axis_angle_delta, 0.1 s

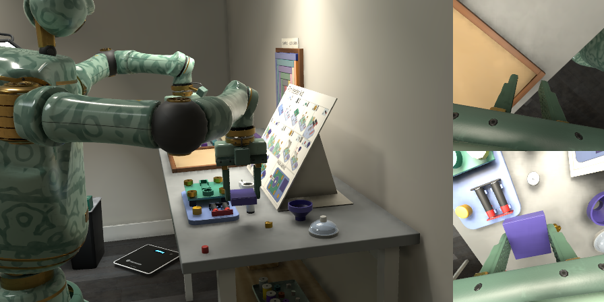R 521 -147 72, 0 0 -100, 100 -9 0, 55. L 443 353 129, 1 0 -100, -89 -46 -1, 34. Base. Camera 324 -1183 414, 15 96 -22, 98 -17 -5

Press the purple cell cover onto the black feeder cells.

right position: 0.0 0.0 0.0; gripper: 4.5
left position: 0.0 0.0 0.0
base: 0.0 0.0 0.0
